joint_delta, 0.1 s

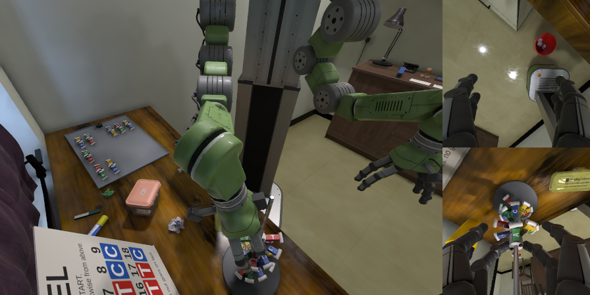R joints -16 40 26 40 151 135 -46, 613 44 164, -11 34 -94, -95 -30 0, 92, tips 18 -55 147, 18 53 149, -18 17 145, -18 -18 146. L joints 35 -37 86 69 105 165 160, 358 390 156, 0 0 -100, 0 -100 0, 126, tips 18 74 147, 18 -74 147, -18 -74 147, -18 74 147. Torso joints 686. Base. Camera 840 27 579, -76 -19 -63, -27 96 3

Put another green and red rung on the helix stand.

R500498500502501498501501t500501500i500500500m500485494r500515494 B500500500
